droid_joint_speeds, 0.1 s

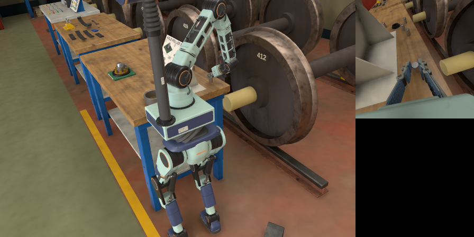R joints 76 43 0 121 97 52 19, 354 -406 902, 82 -7 -57, -8 -100 0, 23. Torso joints 373. Base. Camera -1102 557 1730, 76 -36 -55, -48 -87 -9

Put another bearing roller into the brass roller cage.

[-0.04, -0.44, -0.04, 0.09, -0.26, -0.01, 0.45, 1.00, 0.001, 0.000, 0.000, 0.00]
